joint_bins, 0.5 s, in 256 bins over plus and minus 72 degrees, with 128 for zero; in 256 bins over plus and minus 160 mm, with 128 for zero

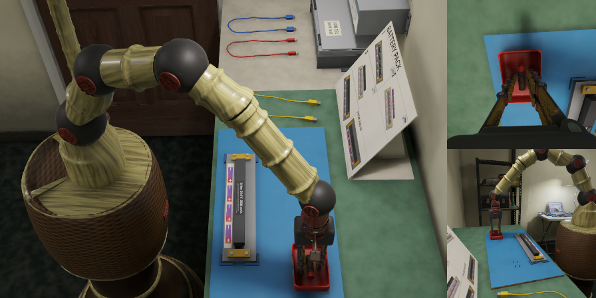R joints 19 29 32 79 0 41 -113, 625 -204 42, 0 0 -100, -100 -6 0, 29. Torso joints 267. Camera 557 -970 1320, -11 67 -74, 99 10 -6

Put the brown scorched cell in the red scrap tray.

128 116 125 135 128 136 128 97 128
